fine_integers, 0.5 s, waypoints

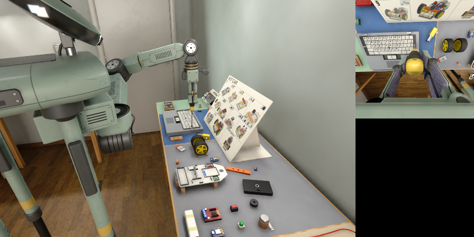R 650 135 199, 0 0 -100, -39 -92 0, 31. Base. Camera 125 -665 555, 43 79 -44, 86 -50 -5
64978,13523,19876,-30740,6299,39,3124,0,0,0

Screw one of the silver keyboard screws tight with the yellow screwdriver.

64931,13867,19834,-29038,-11971,-6,2150,11,-3,-2
